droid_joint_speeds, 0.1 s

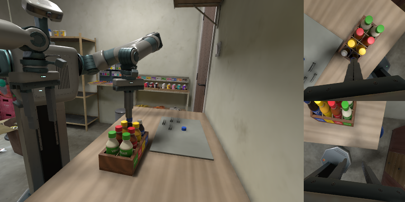R joints 105 40 -92 137 -77 87 -108, 410 -155 978, 0 0 -100, 40 -92 0, 60. L joints 116 33 -116 118 -76 71 56, 521 140 951, 1 0 -100, -36 -93 0, 0. Torso joints 646. Base. Camera 978 -325 1180, -56 79 -24, 81 59 4

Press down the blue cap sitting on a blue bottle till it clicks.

[0.00, 0.00, 0.00, 0.01, 0.00, 0.00, 0.01, 0.53, 0.01, 0.01, 0.02, -0.01, 0.05, 0.02, -0.02, 0.96, 0.001, 0.000, 0.000, 0.00]
